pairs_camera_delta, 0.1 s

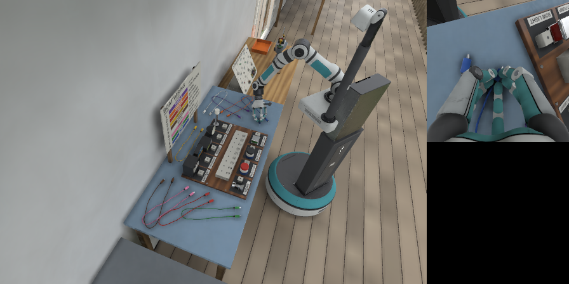R 345 -167 1984, 7 98 20, -98 4 17, 16, tips 0 -16 147, 15 -5 147, 9 13 147, -9 14 147, -15 -6 147. Base. Camera 2196, 4 -65 -76

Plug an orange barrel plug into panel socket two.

position x=+0 y=+0 z=+1 grip=-5 thumb thumb_x=+0 thumb_y=+2 thumb_z=+0 index index_x=-5 index_y=+2 index_z=-2 middle middle_x=-2 middle_y=-4 middle_z=-2 ring ring_x=+2 ring_y=-4 ring_z=-2 little little_x=+4 little_y=+3 little_z=-2
